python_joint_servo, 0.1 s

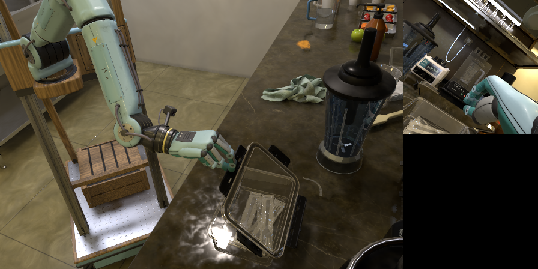R joints -29 48 -15 97 -39 -57 32, 908 308 206, 44 54 -72, 47 54 70, 0, tips 16 38 124, 23 51 125, 7 51 124, -10 43 56, -22 42 51. Torso joints 683. Camera 1424 91 765, -74 23 -64, 35 93 -7
arm.servo_j([-0.504, 0.832, -0.263, 1.692, -0.684, -0.994, 0.562])
arm.gripper.move(0.000)
arm.move_thumb(0.016, 0.038, 0.124)
arm.move_index(0.023, 0.051, 0.125)
arm.move_middle(0.007, 0.051, 0.124)
arm.move_ring(-0.010, 0.043, 0.056)
arm.move_little(-0.022, 0.042, 0.051)
torso.move(0.683)

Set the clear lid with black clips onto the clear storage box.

arm.servo_j([-0.475, 0.891, -0.252, 1.794, -0.623, -1.159, 0.447])
arm.move_thumb(0.018, 0.057, 0.116)
arm.move_index(0.021, 0.042, 0.121)
arm.move_middle(0.005, 0.043, 0.120)
arm.move_little(-0.021, 0.042, 0.051)
